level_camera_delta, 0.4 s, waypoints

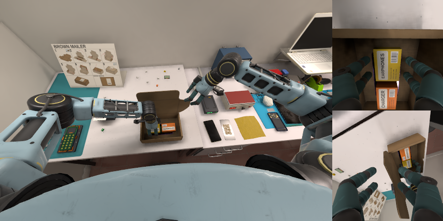R 122 452 336, -42 90 6, -28 -7 -96, 43, tips 18 -30 131, 19 30 131, -19 30 131, -19 -30 131. L -79 647 244, 0 100 0, -8 0 100, 69, tips 19 43 131, 19 -43 131, -19 -42 131, -19 43 131. Base. Camera 1486, 0 87 50, 100 0 0

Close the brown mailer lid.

R500500500500500500501i500500500m500500500r500500500 L492415491500497497476t500487500i500512500m500512500r500488500 B500500500
